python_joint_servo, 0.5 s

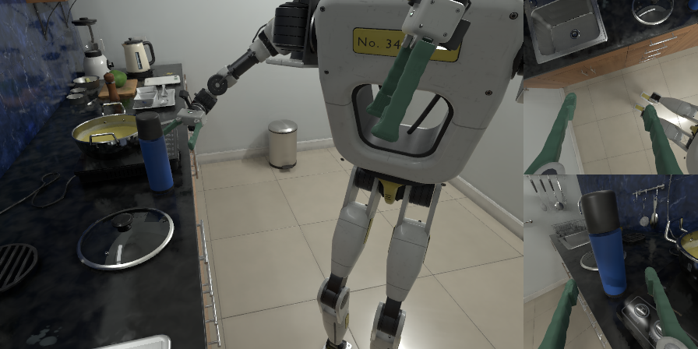R joints 120 147 -132 95 -13 51 -136, 173 -681 126, 94 20 -26, 21 -98 0, 124. L joints 139 21 -77 122 -84 21 -53, 408 49 439, 25 -23 -94, -93 -33 -16, 124. Torso joints 545. Camera 902 163 640, -71 -47 -52, -54 84 -3
right.servo_j([2.091, 2.560, -2.306, 1.665, -0.219, 0.894, -2.380])
right.gripper.move(0.124)
left.servo_j([2.434, 0.373, -1.337, 2.134, -1.462, 0.368, -0.929])
left.gripper.move(0.124)
torso.move(0.545)

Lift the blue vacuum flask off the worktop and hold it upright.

right.servo_j([2.214, 2.481, -2.384, 1.718, -0.193, 0.718, -2.351])
right.gripper.move(0.103)
left.servo_j([2.434, 0.374, -1.335, 2.137, -1.462, 0.368, -0.927])
